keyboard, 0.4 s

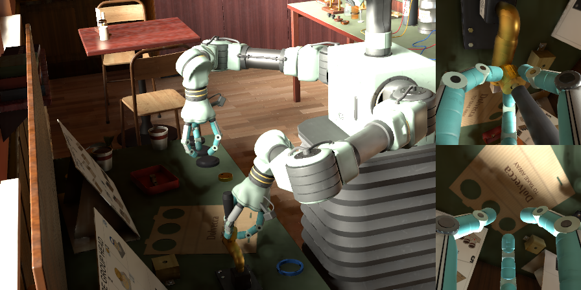R -95 721 1759, 0 100 0, 26 0 -97, 36, tips 0 -26 146, 22 13 147, -22 13 146. L -18 828 1482, -46 89 3, -51 -23 -83, 25, tips 0 22 145, 15 -8 143, -21 -11 146. Base. Camera 952, -3 37 93, 100 7 0

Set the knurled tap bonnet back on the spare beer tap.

L> a1 r1 s4 i1 e34 j1 x15 index 1 1 1 middle -1 -1 1
